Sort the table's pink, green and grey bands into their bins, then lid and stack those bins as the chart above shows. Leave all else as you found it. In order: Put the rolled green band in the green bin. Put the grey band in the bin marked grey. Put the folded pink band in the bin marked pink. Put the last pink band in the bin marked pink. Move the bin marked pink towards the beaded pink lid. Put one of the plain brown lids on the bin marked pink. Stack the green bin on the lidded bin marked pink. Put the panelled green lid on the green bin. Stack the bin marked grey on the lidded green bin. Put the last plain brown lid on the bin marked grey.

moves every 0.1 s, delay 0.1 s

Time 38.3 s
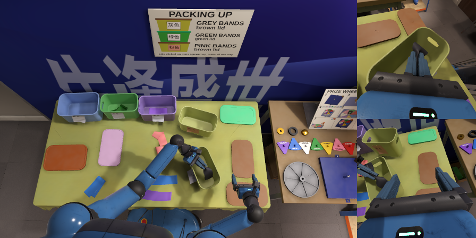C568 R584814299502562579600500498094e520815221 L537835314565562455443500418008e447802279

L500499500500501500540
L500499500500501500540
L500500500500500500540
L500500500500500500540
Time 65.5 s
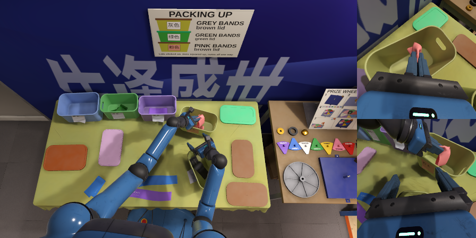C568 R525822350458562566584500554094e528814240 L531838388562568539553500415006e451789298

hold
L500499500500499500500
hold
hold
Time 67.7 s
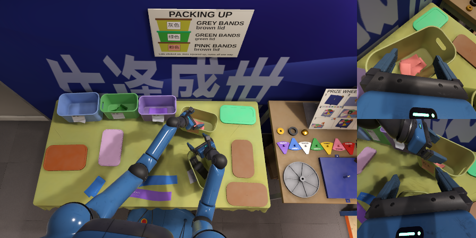C568 R525822350458562566584500554094e528814240 L530836388563567540553500415094e451789298

L495470496503500496500
L495471496502500496500
L496478497501500497500
L498487499501500498500
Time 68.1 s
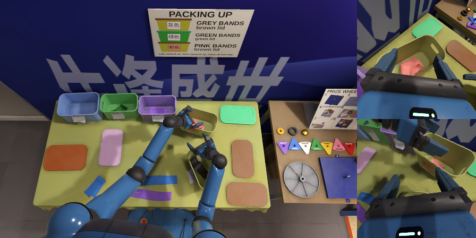C568 R525822350458561566584500554094e528814240 L528824387566562542553500415094e448793294

L499495500
hold
hold
R499500505501496498460 L500485500
R498500510502490497460 L500468500
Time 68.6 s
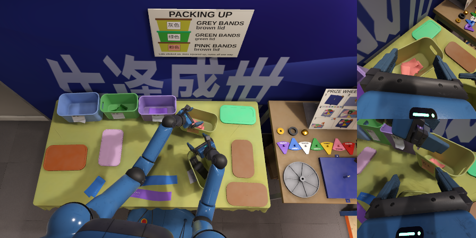C568 R525822350458562566584500554094e528814240 L528822387567561542553500415094e447794294

R497500515503486496460 L500455500
R497500518504484496500 L500449500
R497500518504483495460 L500444500
R497501518504483495473 L500445500
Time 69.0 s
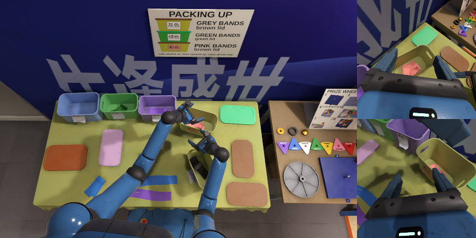C568 R524822357449561560572493569073e531811249 L528804387567561542553500415094e449791296

R497501518504483495500 L500445500
R497500517504483495500 L500445500
R497500517504483495500 L500444500
R497501517504484495500 L500444500
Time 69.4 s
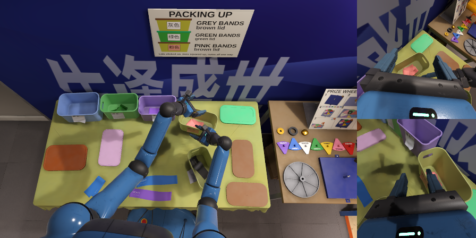C568 R522823364440562550554485583050e535806262 L527782387567561542553500415094e453784303

R498501514504486496500 L500445500
R499500510503490497500 L500445499
R499499505501495499500 L500445499
L500444499
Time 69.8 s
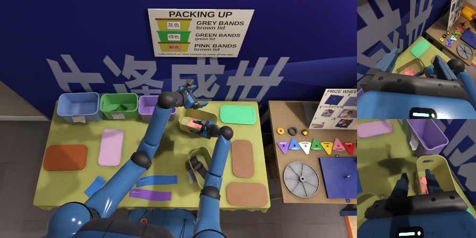C568 R521823371433564539531476592046e538799273 L527755387567561542553500415094e457772310

L500444499
L500447500
L500455500
L500467500
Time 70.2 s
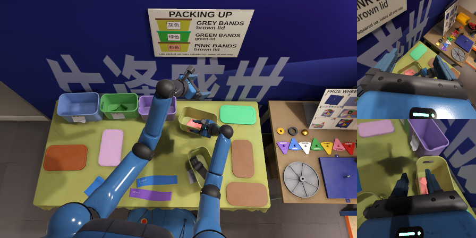C568 R521823371433564538530476592046e538799273 L528731386567561542553500415094e461755317

R500500500 L500482500
hold
hold
hold
